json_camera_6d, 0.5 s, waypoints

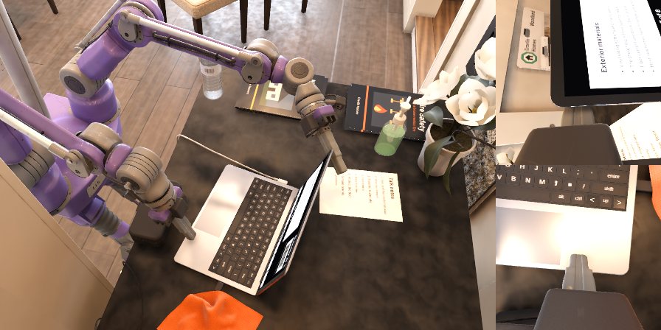R -139 166 923, 32 66 68, -39 75 -54, 0. L 206 7 854, 37 90 -22, -40 37 84, 0. Camera 875, 0 -58 -81
{"right": {"position": [-0.139, 0.166, 0.923], "rotation": [0.865, 0.096, -0.492, -0.389, 0.748, -0.538], "gripper": 0.000}, "left": {"position": [0.206, 0.007, 0.854], "rotation": [-0.837, 0.221, -0.500, -0.401, 0.373, 0.837], "gripper": 0.000}}

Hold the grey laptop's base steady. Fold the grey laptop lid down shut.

{"right": {"position": [-0.139, 0.168, 0.926], "rotation": [0.866, 0.097, -0.491, -0.388, 0.749, -0.537], "gripper": 0.000}, "left": {"position": [0.128, -0.033, 0.850], "rotation": [-0.712, 0.222, -0.667, -0.651, 0.150, 0.744], "gripper": 0.000}}
